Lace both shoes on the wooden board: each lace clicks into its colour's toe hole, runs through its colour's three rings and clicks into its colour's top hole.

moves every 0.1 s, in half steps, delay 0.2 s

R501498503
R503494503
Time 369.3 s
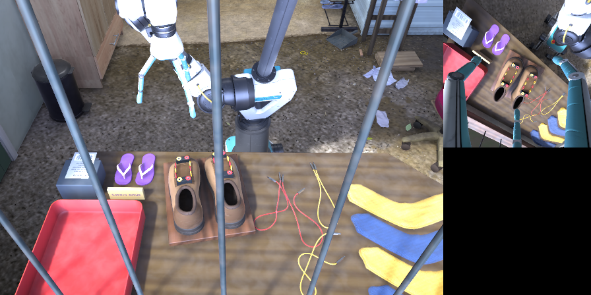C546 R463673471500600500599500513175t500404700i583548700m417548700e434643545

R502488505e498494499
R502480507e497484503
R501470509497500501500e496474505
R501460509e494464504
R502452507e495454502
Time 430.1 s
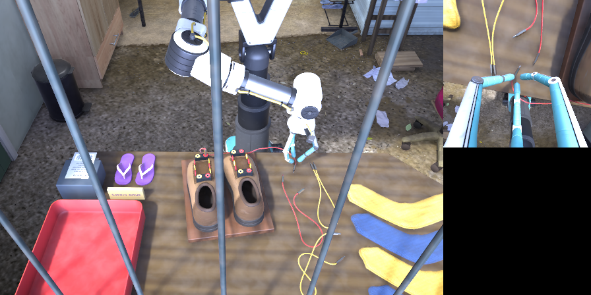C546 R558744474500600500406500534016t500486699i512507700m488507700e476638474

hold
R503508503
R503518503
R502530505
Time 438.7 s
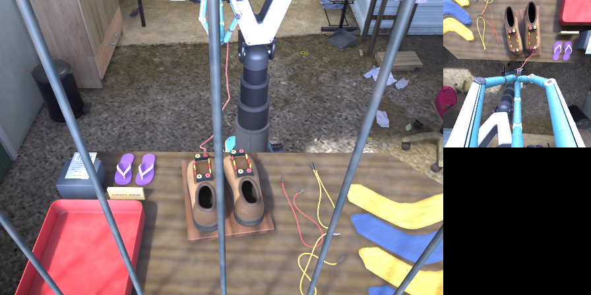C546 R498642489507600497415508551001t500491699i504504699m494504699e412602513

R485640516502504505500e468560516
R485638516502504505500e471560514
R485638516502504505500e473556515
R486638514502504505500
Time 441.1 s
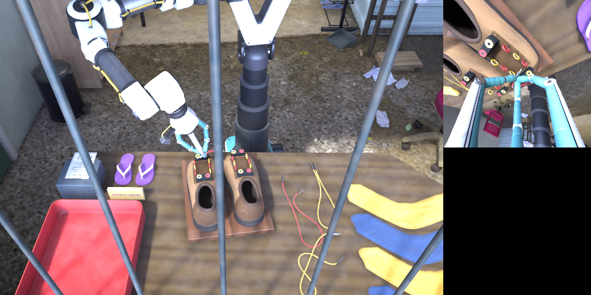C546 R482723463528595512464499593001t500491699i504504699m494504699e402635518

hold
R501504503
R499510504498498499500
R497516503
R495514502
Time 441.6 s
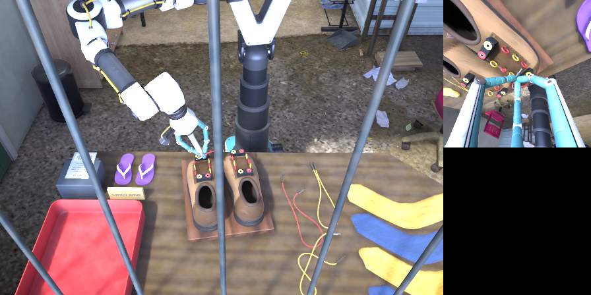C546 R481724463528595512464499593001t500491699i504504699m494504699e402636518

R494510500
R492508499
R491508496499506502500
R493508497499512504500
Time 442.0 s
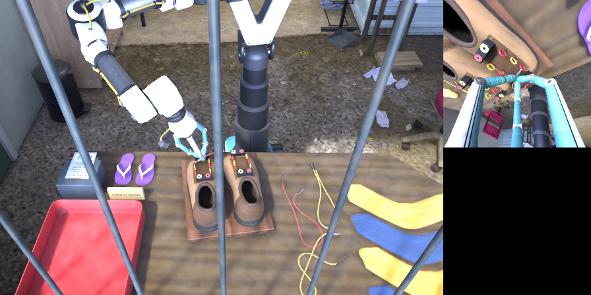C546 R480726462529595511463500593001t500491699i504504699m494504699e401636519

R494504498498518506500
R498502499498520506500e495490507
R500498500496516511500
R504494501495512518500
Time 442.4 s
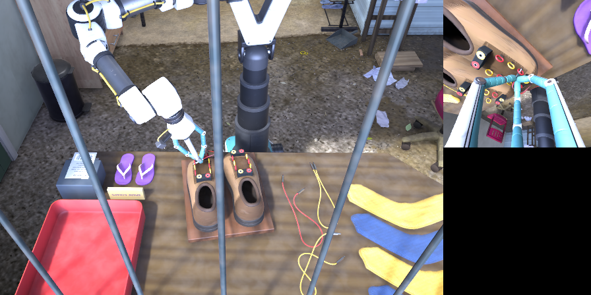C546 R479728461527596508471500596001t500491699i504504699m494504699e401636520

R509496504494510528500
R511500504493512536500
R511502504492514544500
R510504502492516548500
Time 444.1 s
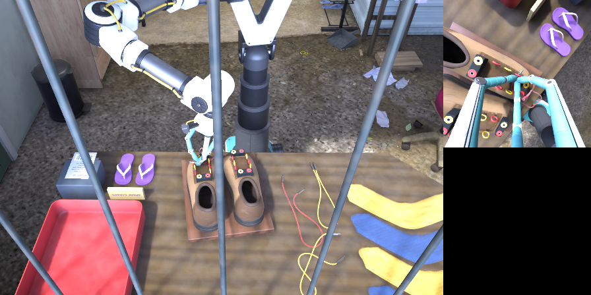C546 R478730461476597497488501599001t500492699i502505698m493504699e419629498

Rt500497499
R502498501500500500500t500496500i495494498
Rt500496501
hold
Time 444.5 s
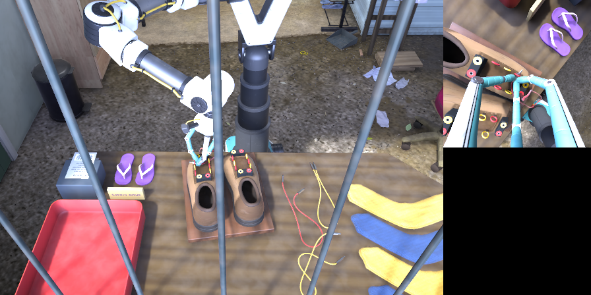C546 R477730461476597497489500599003t500487698i501504698m493502698e419629498

hold
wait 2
R502492501
R501486503
R499476504499502497500
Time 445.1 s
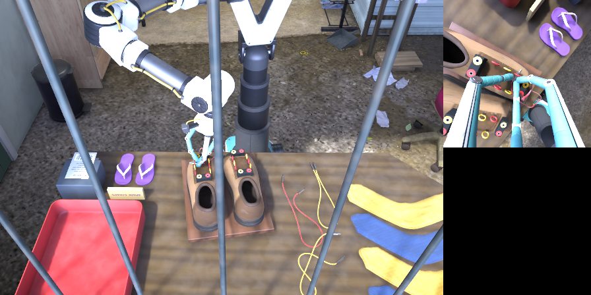C546 R478729461476597497489500599005t500484699i502503698m493502698e419629498

R497470503497506490500
R490474503496514481500
R485482501494522470500
R479490498496530462500
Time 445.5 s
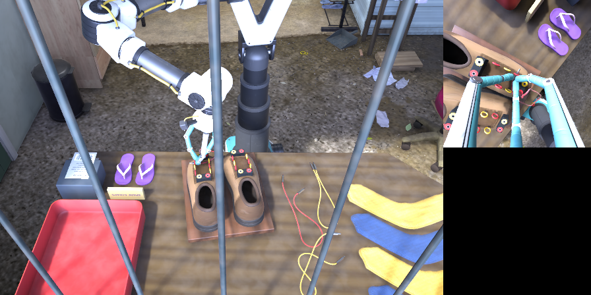C546 R477726461480598497492502600004t500484699i503500698m494500698e415628502

R477494498497532458500
R478496496497534458500
R478498496499532459500
R478498496501532458500
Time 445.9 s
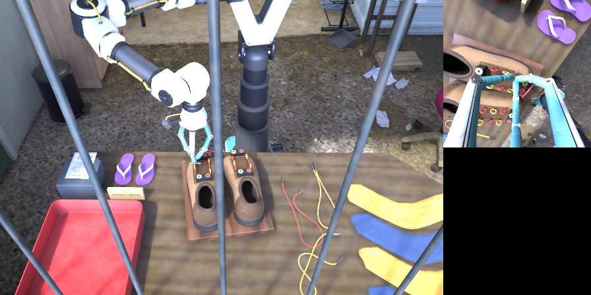C546 R475725460502600497510503599004t500484699i503500698m494500698e404631515

R477498498503532458500
R479498498503530458500
R482498497503526465500
R488498498503518475500
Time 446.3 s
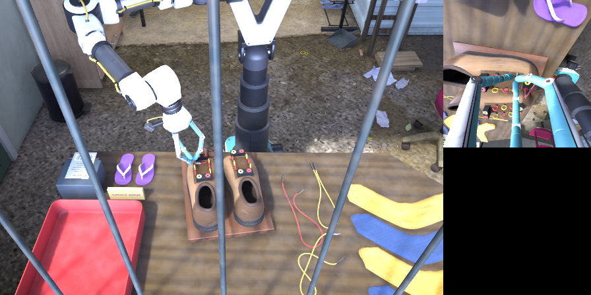C546 R472725460525597496528497596004t500484699i503500698m494500698e397635527

hold
hold
hold
hold
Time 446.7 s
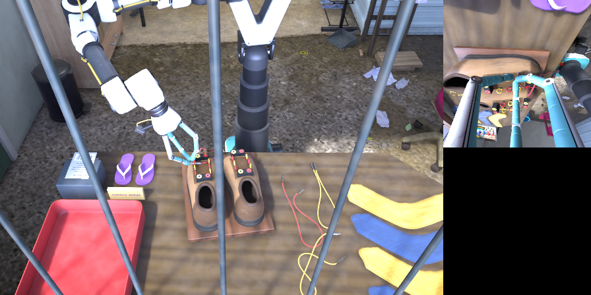C546 R471725459535593495535492593004t500484699i503500698m494500698e394636532

Ri511508501m489510501
Rm488510502
Rm483512504
Ri503502501m482511503
Rm484510501
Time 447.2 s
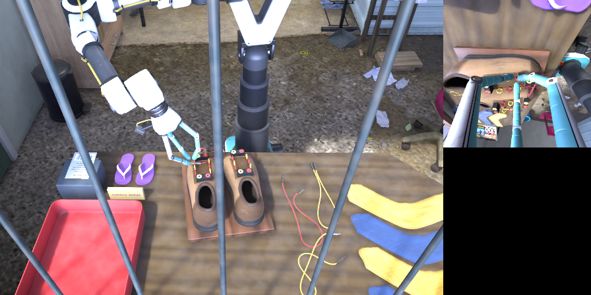C546 R471725459535593495535492593019t500484699i512507699m484509700e394636532

Rm485508500
Rm485508499
Rm485508499
Rm487508498
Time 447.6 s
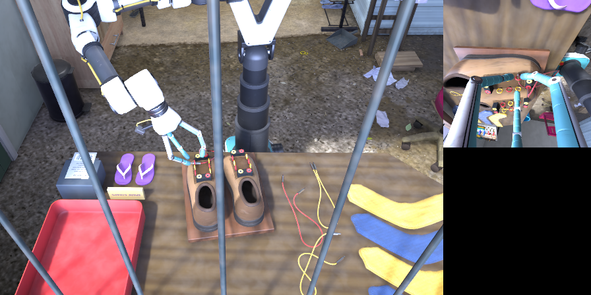C546 R471725459535593495535492593036t500484699i513508700m463521702e394636532

hold
hold
hold
R507508503498494506500
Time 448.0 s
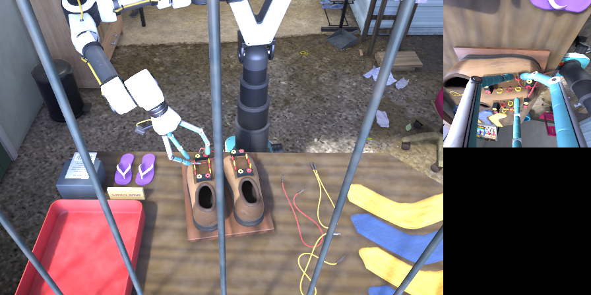C546 R471725459535593495535492593048t500484699i513508700m448530700e394636532

R513516505498490510500
R516522504498490510500e512498475
R512520502500494506500e507496483
R507514503
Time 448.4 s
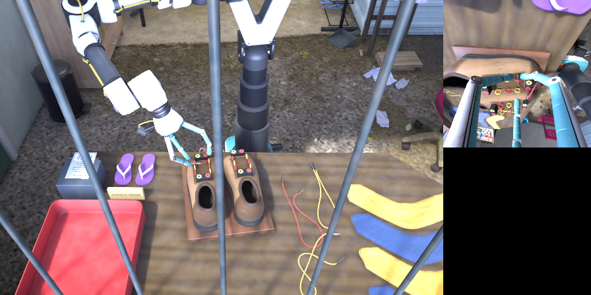C546 R473727459532595496532494595048t500484699i513508700m448530700e395636530

hold
hold
hold
hold
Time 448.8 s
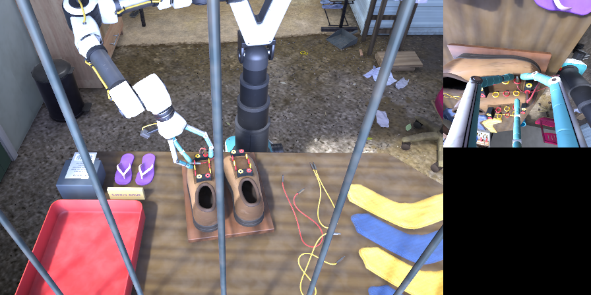C546 R473729459531595496531494595048t500484699i513508700m448530700e396636528

Rt500507500i492496500
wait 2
Ri497498499
Rt500502501i497497499
Ri496496498
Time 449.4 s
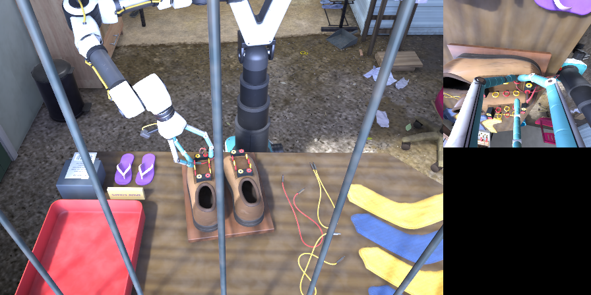C546 R473729459531595496531494595039t500491699i507505700m448530700e396636528

Rt500503500i496495498
Ri496494498
Rt500503498i496493498
Rt500503497
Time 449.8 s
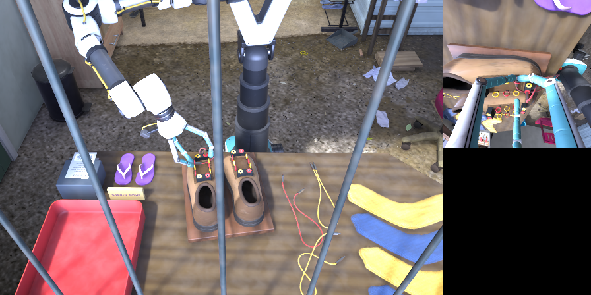C546 R473729459531595496531494595038t500491701i506504700m448530700e396636528

hold
hold
hold
R497496501501498498500
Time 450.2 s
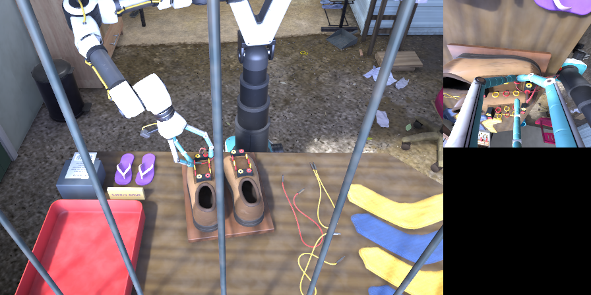C546 R473729459531595496531494595038t500491699i506503700m448530700e396636528

R493496502501496496500
R487498499504490489500
R486500499506488485500
R490502498505490487500
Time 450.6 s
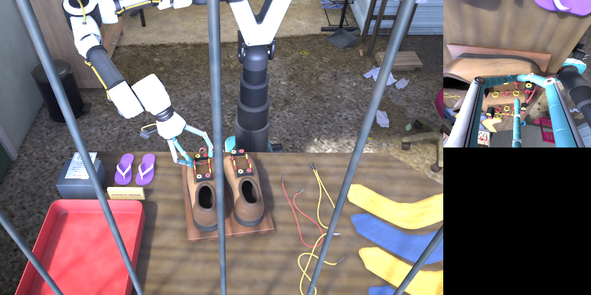C546 R472729459532595497529493595038t500491699i506502700m448530700e396636529

hold
hold
hold
hold
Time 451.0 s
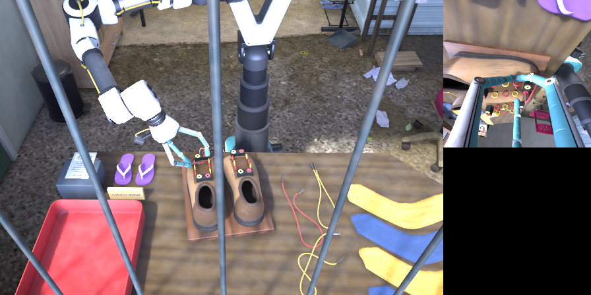C546 R471730459538592502523488597038t500491699i506502700m448530700e396637529

Rt500494500i509505500
Rt500490500i509505499
Rt500489500i508505498
Rt500497500i504503500
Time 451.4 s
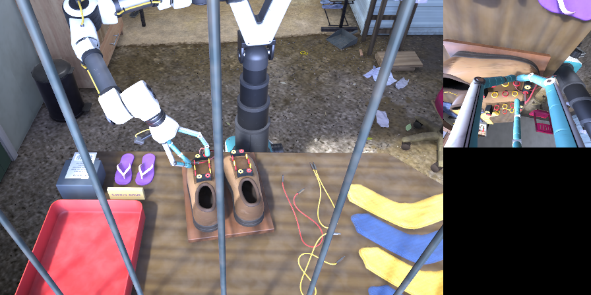C546 R471730459539592502523488597043t500488699i509504699m448530700e396637529

Rt500503501i501501501
Ri499500502
Ri498500501
Rt500501500
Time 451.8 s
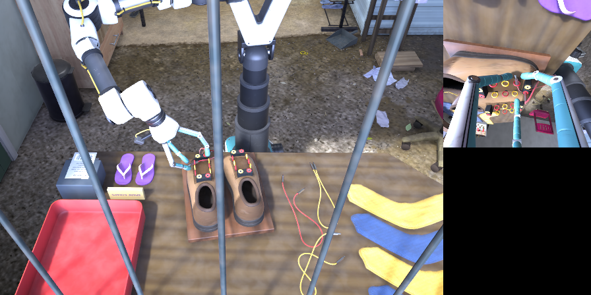C546 R471730459539592502523488597050t500483699i515508699m448530700e396637529

hold
hold
R504498501500490496500
R509500499502480490500
R511502498502472488500
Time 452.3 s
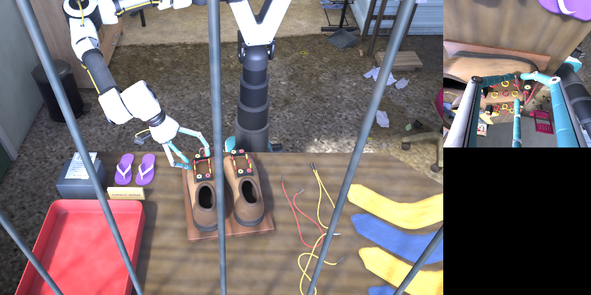C546 R471730459539592502522488597048t500484700i514508700m448530700e396637529

R511502498502472488500
R509500499502480490500
hold
R503498503499496497500
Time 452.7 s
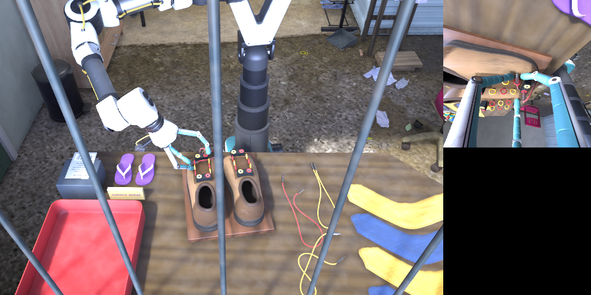C546 R473730459544589510507486599048t500485700i514508700m448530700e398639525

hold
hold
Rt500504500i494496500
Rt500510500
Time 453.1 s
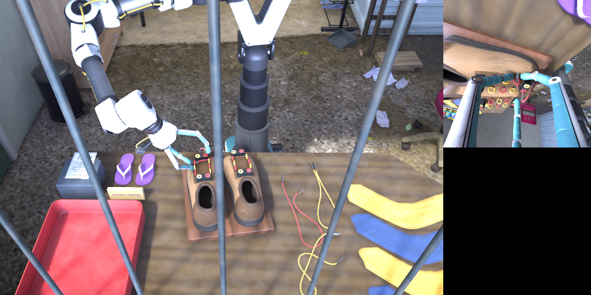C546 R473730459545589510505486599048t500485699i514508700m448530700e398639525

Rt500511500
Rt500505500
Rt500503499i496497499
Rt500502497i495495497
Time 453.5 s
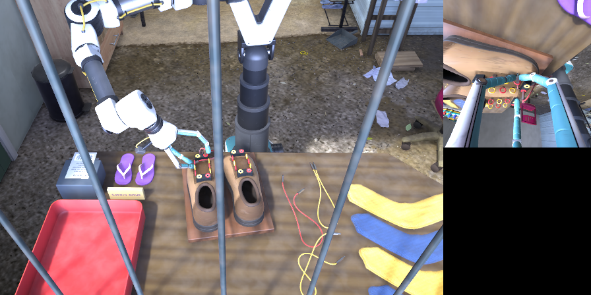C546 R473730459545589510505486599040t500492701i509506700m448530700e398639525

Ri494494497
Rt500503497i494493496
Ri494492496
Rt500505499i495492497
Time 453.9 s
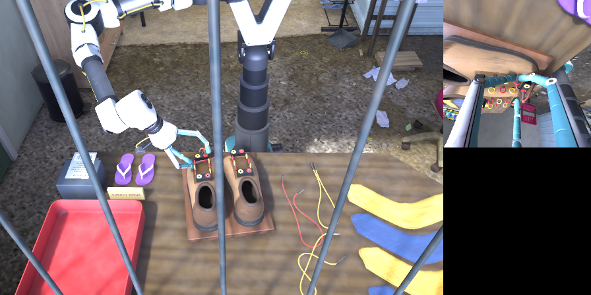C546 R473730459545589510505486599040t500490699i507505699m448530700e398639525

hold
hold
hold
R497496501
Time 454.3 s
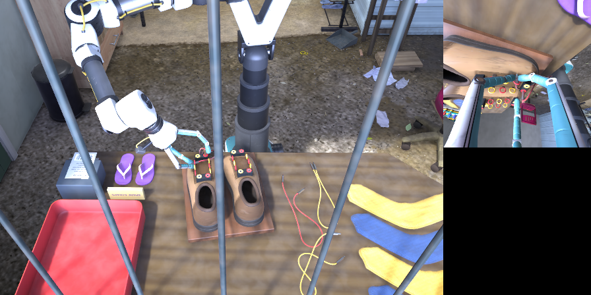C546 R473730459545589510505486599039t500490699i507504699m448530700e398639525

R491496501499502502500
R487494499498502506500
R484494498496504509500
R486492499496504509500
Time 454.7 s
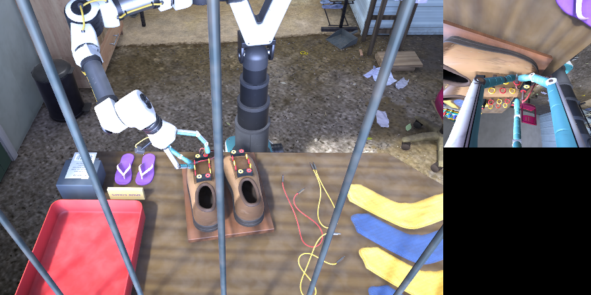C546 R472730459544589510506486599039t500490699i507504699m448530700e397639526

R487494499496504509500
R492494499
R497496501
hold
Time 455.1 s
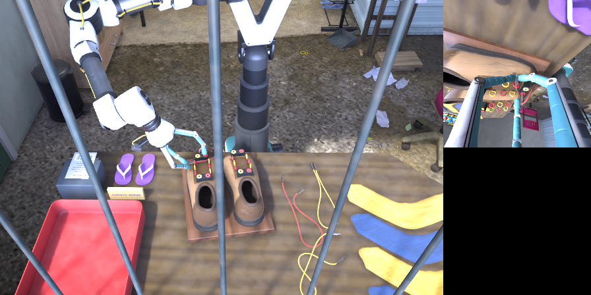C546 R469730458540591507508489599039t500490699i507504699m448530700e397638527

hold
R497494501
R492492499
R485490494
R481490495
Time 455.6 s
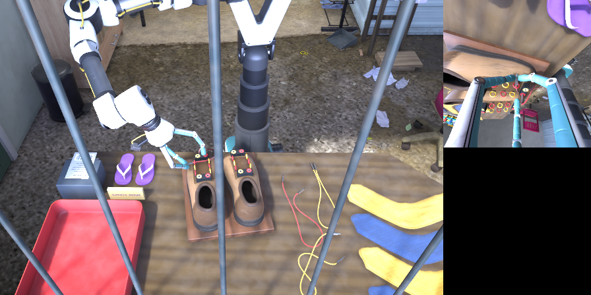C546 R468729458540592507509489599039t500490699i507504699m448530700e397638527

R477488493502504505500
R474486496502510511500
R473478503503518525500
R474472507503528536500
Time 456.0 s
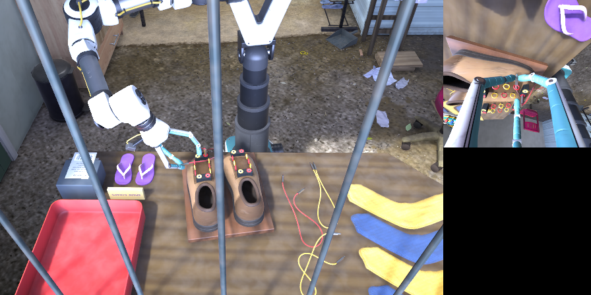C546 R464728456538592507511488599039t500490699i507504699m448530700e396637528

R471464508502532539500
R466462506500532539500
R454456503498526532500
R442450501500518523500
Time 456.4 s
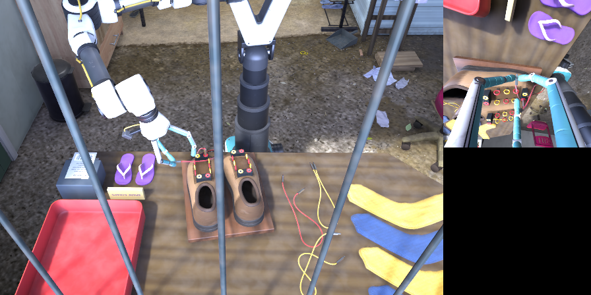C546 R458723457519598503529491595039t500490699i507504699m448530700e396634528

R428444498499510514500e485484527
R420440495499502508500
R417438493500498506500
R417436493
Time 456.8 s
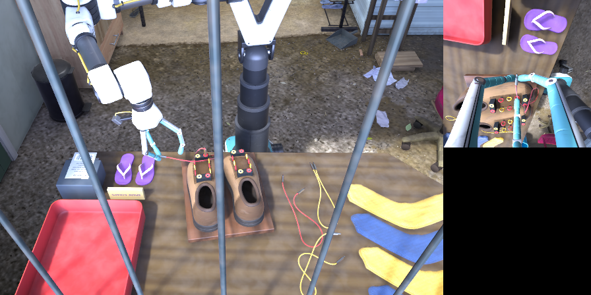C546 R446715456509600501537496593039t500490699i507504699m448530700e395632532

R415436493500496504500
R415436493
R415436493499496504500
R415434493
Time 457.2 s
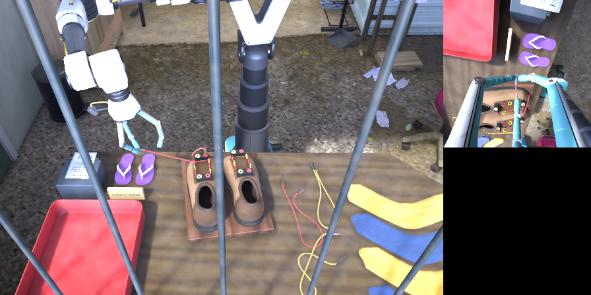C546 R431705454507600501536497593039t500490699i507504699m448530700e393631536

R415434493499496504500
R417434493
R417436493500496504500
R415436493
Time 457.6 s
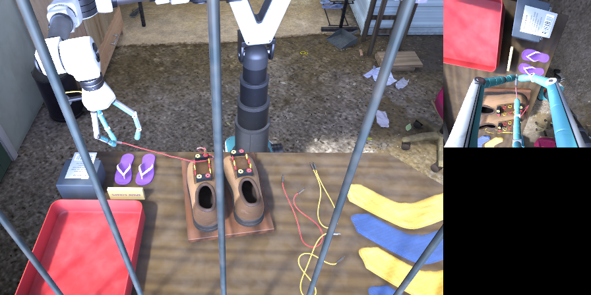C546 R416694452506600500534498594039t500490699i507504699m448530700e392630539

R415436493500496504500
R415434493
R417436493499496504500
R420438495499498504500
